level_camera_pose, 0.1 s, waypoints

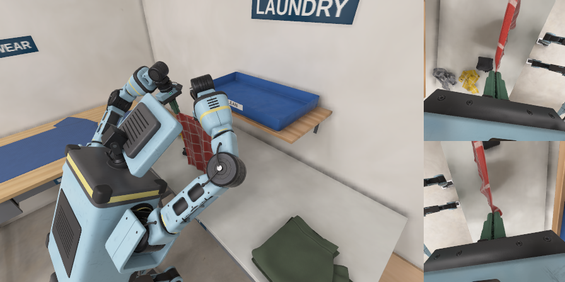R -31 473 739, 8 97 23, 71 -21 68, 2. L -202 480 918, 22 97 7, -69 20 -70, 2. Base. Camera 860, -3 59 80, 100 6 0
R492618435508597523571479568002 L449620479522597507431520430002 B500500500

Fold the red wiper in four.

R493618434508597523571478567004 L449620480521598507431520431000 B478420470
